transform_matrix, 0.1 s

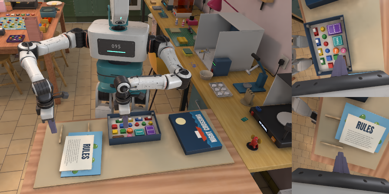R 549 -231 103, -4 -1 -100, 93 37 -4, 0. L 466 102 100, -6 5 -100, 97 23 -4, 0. Base. Camera 1299 240 931, -79 -4 -61, -9 99 5
right matrix: -0.370 0.928 -0.040 0.549 0.929 0.369 -0.014 -0.231 0.002 -0.042 -0.999 0.103; gripper: 0.000
left matrix: -0.230 0.972 -0.058 0.466 0.971 0.233 0.052 0.102 0.064 -0.044 -0.997 0.100; gripper: 0.000
base: 0.000 0.000 0.000

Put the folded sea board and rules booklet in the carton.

right matrix: -0.287 0.957 -0.049 0.580 0.958 0.287 -0.013 -0.215 0.001 -0.051 -0.999 0.089
left matrix: -0.213 0.976 -0.051 0.513 0.977 0.214 0.018 0.068 0.028 -0.046 -0.999 0.097
